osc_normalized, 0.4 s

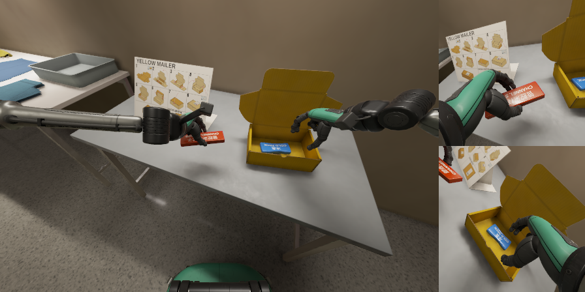R 496 -272 941, 10 10 -99, 94 32 13, 60, tips 15 10 124, 23 85 126, 6 84 125, -10 40 66, -22 39 59. L 520 57 925, 18 -36 -91, -98 -17 -13, 43, tips 17 -17 125, 23 -74 125, 6 -74 125, -10 -43 56, -22 -42 51. Base. Head 0 38. Camera 152 -1 1268, 68 0 -73, 0 -100 0

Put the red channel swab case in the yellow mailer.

[0.000, 0.000, 0.000, 0.000, 0.000, 0.000, -0.25, 0.000, 0.000, 0.000, 0.000, 0.000, 0.000, 0.000, 0.000, 0.000, 0.000, 0.000, 0.000, 0.000, 0.000, 0.000, 0.000, 0.000, 0.000, 0.000, 0.000, 0.000, 0.41, 0.000, 0.000, 0.000, 0.000, 0.000, 0.000, 0.000, 0.000, 0.000, 0.000, 0.000, 0.000, 0.000, 0.000, 0.000, 0.053, -0.506, 0.182, 0.000, 0.000]
